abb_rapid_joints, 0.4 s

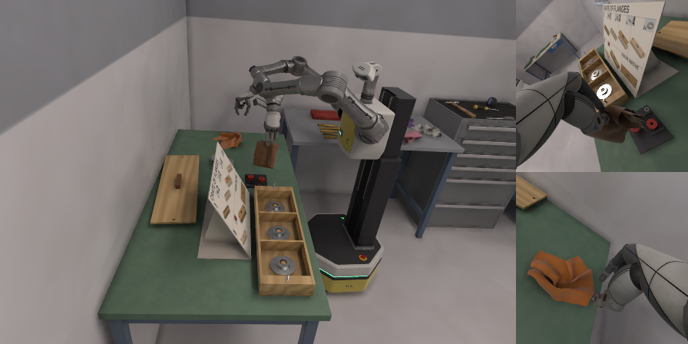R joints 97 78 -90 95 -102 61 -126, 675 -321 163, 0 0 -100, 99 -17 0, 15, tips 15 29 134, 16 73 135, 7 47 80, -11 43 71. L joints 124 51 -116 92 -77 98 -43, 585 209 215, 1 -1 -100, -6 -100 1, 0, tips 17 -43 133, 18 -59 134, 7 -49 68, -11 -46 60. Torso joints 607. Base. Camera 814 1566 866, -12 -85 -51, -99 10 7
T_ROB_R: MoveAbsJ [96.8,77.5,-89.9,95.2,-101.7,60.9,-126.2], vmax, fine, tool0;
T_ROB_R: g_MoveTo 15.1;
T_ROB_R: Set_thumb [15.0,28.7,134.2];
T_ROB_R: Set_index [16.5,73.1,135.4];
T_ROB_R: Set_middle [7.0,46.9,79.7];
T_ROB_R: Set_ring [-10.7,43.1,71.0];
T_ROB_L: MoveAbsJ [124.3,51.0,-115.7,91.6,-76.6,97.9,-43.3], vmax, fine, tool0;
T_ROB_L: g_MoveTo 0.0;
T_ROB_L: Set_thumb [17.4,-43.0,132.8];
T_ROB_L: Set_index [17.8,-58.9,133.5];
T_ROB_L: Set_middle [6.7,-49.0,67.9];
T_ROB_L: Set_ring [-10.7,-46.3,60.5];
Set_torso [607.2];
Set_base [0.0,0.0,0.0];

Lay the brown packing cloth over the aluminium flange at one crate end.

T_ROB_R: g_MoveTo 15.0;
T_ROB_R: Set_thumb [14.9,29.1,133.9];
T_ROB_R: Set_index [16.4,73.2,135.4];
T_ROB_R: Set_middle [7.0,47.1,79.0];
T_ROB_R: Set_ring [-10.7,43.5,70.9];
T_ROB_L: MoveAbsJ [125.4,58.9,-118.7,95.0,-80.3,96.9,-47.8], vmax, fine, tool0;
T_ROB_L: Set_thumb [20.4,-68.9,120.8];
T_ROB_L: Set_index [22.9,-35.1,121.5];
T_ROB_L: Set_middle [6.6,-48.9,67.7];
T_ROB_L: Set_ring [-10.7,-46.1,61.1];
